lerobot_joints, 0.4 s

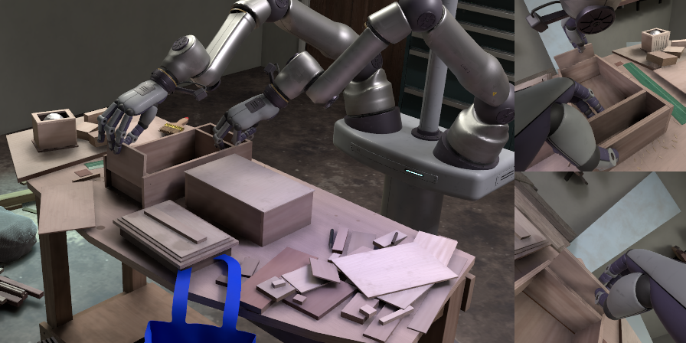R joints 1 51 74 -97 16 71, 792 -261 117, 28 -16 -95, 96 8 27, 1, tips 21 63 128, 25 82 141, 5 80 142, -16 99 134. L joints -32 51 105 -134 16 155, 532 -193 75, -1 -38 -93, -99 16 -5, 53, tips 17 -14 137, 26 -85 138, 6 -82 138, -11 -27 70. Camera 1684 1038 790, -64 -64 -42, -72 70 4
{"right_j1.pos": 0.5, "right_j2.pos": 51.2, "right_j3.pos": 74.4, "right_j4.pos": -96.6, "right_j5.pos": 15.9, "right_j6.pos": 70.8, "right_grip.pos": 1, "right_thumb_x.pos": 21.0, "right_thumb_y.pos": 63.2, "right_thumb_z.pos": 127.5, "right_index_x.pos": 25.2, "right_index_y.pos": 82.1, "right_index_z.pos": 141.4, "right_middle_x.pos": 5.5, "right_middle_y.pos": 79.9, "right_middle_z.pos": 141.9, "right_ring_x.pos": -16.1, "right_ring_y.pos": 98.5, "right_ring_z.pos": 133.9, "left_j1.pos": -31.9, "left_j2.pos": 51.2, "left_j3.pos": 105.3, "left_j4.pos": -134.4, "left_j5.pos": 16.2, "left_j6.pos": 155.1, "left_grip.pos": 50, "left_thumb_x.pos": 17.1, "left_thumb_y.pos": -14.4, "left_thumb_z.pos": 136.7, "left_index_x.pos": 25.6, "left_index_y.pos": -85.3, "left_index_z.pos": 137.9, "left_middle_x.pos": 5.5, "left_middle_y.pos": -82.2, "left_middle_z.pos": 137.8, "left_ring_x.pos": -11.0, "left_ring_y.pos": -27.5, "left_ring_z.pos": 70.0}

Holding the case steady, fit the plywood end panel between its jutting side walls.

{"right_j1.pos": -0.7, "right_j2.pos": 54.3, "right_j3.pos": 70.2, "right_j4.pos": -81.6, "right_j5.pos": 18.1, "right_j6.pos": 56.6, "right_grip.pos": 0, "right_thumb_x.pos": 22.1, "right_thumb_y.pos": 75.1, "right_thumb_z.pos": 119.8, "right_index_x.pos": 24.3, "right_index_y.pos": 74.8, "right_index_z.pos": 140.8, "right_middle_x.pos": 5.5, "right_middle_y.pos": 73.8, "right_middle_z.pos": 140.3, "right_ring_x.pos": -16.1, "right_ring_y.pos": 99.1, "right_ring_z.pos": 133.9, "left_j1.pos": -31.9, "left_j2.pos": 51.2, "left_j3.pos": 105.3, "left_j4.pos": -134.5, "left_j5.pos": 16.1, "left_j6.pos": 155.2, "left_grip.pos": 36, "left_thumb_x.pos": 18.0, "left_thumb_y.pos": -42.4, "left_thumb_z.pos": 131.7, "left_index_x.pos": 24.7, "left_index_y.pos": -71.0, "left_index_z.pos": 135.7, "left_middle_x.pos": 5.5, "left_middle_y.pos": -67.8, "left_middle_z.pos": 133.6, "left_ring_x.pos": -10.9, "left_ring_y.pos": -27.5, "left_ring_z.pos": 69.8}
